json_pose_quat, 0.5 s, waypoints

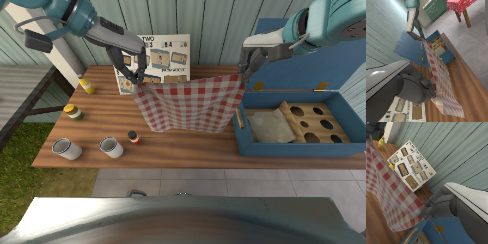R 404 -160 381, 1 0 -100, 96 28 1, 0, tips 15 48 124, 23 54 127, 3 46 124. L 407 120 381, 0 0 -100, -31 95 0, 0, tips 17 -40 125, 22 -52 126, 5 -39 121. Base. Head 0 57. Camera 114 0 627, 54 0 -84, 0 -100 0
{"right": {"position": [0.404, -0.160, 0.381], "rotation": [0.002, 0.600, 0.800, 0.002], "gripper": 0.000, "thumb": [0.015, 0.048, 0.124], "index": [0.023, 0.054, 0.127], "middle": [0.003, 0.046, 0.124]}, "left": {"position": [0.407, 0.120, 0.381], "rotation": [0.002, -0.156, 0.988, 0.002], "gripper": 0.000, "thumb": [0.017, -0.040, 0.125], "index": [0.022, -0.052, 0.126], "middle": [0.005, -0.039, 0.121]}, "base": [0.000, 0.000, 0.000], "head": [-0.001, 1.001]}

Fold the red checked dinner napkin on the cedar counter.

{"right": {"position": [0.438, -0.161, 0.317], "rotation": [-0.002, 0.590, 0.807, 0.000], "gripper": 0.001, "thumb": [0.019, 0.080, 0.107], "index": [0.018, 0.027, 0.114], "middle": [0.005, 0.037, 0.119]}, "left": {"position": [0.441, 0.121, 0.317], "rotation": [0.002, -0.143, 0.990, 0.002], "thumb": [0.019, -0.072, 0.108], "index": [0.018, -0.029, 0.114], "middle": [0.005, -0.036, 0.120]}, "head": [-0.003, 0.998]}
